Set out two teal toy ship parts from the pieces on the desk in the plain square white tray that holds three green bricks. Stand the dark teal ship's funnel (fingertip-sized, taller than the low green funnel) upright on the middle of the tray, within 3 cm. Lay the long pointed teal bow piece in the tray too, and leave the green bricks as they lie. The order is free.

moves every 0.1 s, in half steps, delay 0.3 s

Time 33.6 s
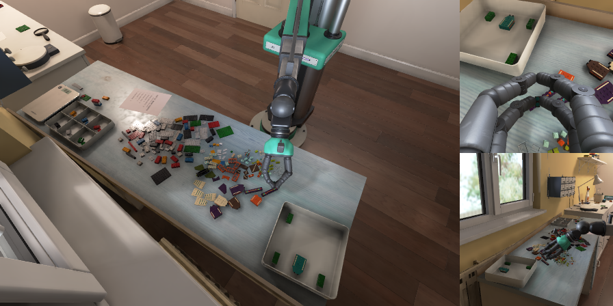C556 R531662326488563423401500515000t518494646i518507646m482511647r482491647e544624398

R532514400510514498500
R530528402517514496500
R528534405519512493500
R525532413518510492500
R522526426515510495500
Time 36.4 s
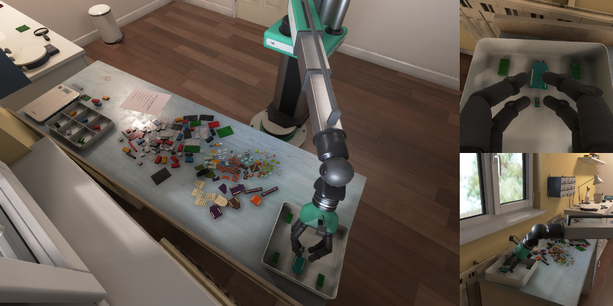C556 R546667278477578442407500537016t518484647i518516647m482517647r482484647e562617339

R500450500e502458501
R500450500e500458500
R500458500e498458496
R500474500e498468493
hold
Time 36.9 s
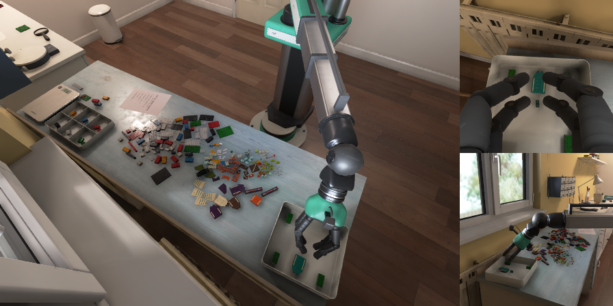C556 R546652278477577440407500537016t518484647i518516647m482516647r482484647e562605339

hold
hold
hold
hold
hold
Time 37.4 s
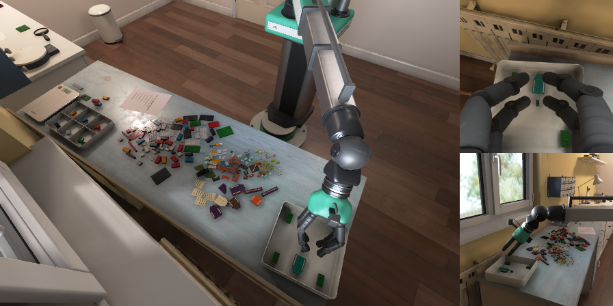C556 R546646278477578442407500537016t518484647i518516647m482516647r482484647e562598339

hold
hold
hold
hold
hold
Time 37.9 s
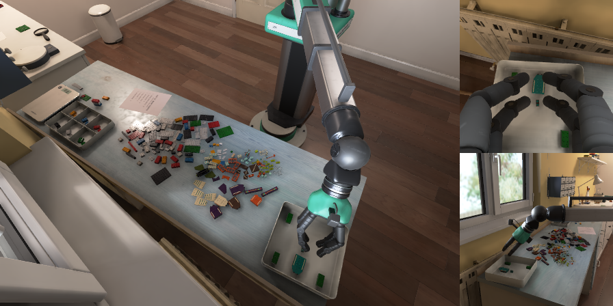C556 R546646278477578442407500537016t518484647i518516647m482516647r482484647e562598339

hold
hold
hold
hold
hold
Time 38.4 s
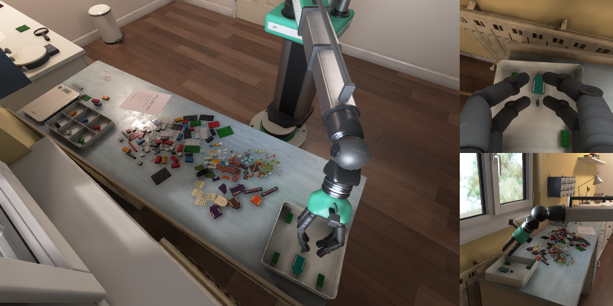C556 R546646278477578442407500537016t518484647i518516647m482516647r482484647e562598339

done
